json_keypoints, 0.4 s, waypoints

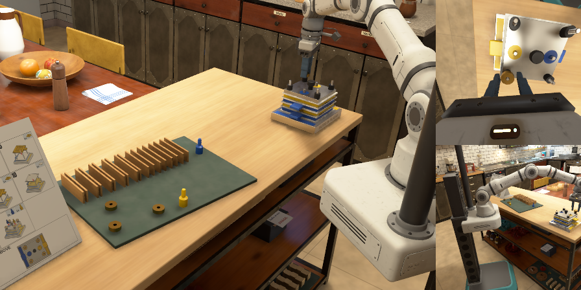R 775 -121 143, -2 1 -100, -68 74 2, 36. Base. Camera -692 854 775, 80 -36 -48, -38 -92 5
{"arm": {"points": [777.2, -122.7, 263.3, 794.0, -142.0, 142.7, 756.1, -100.7, 143.9]}, "base": [0.0, 0.0, 0.000]}

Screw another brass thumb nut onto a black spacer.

{"arm": {"points": [767.2, -94.8, 306.9, 786.4, -116.5, 186.3, 740.1, -73.7, 187.7]}}
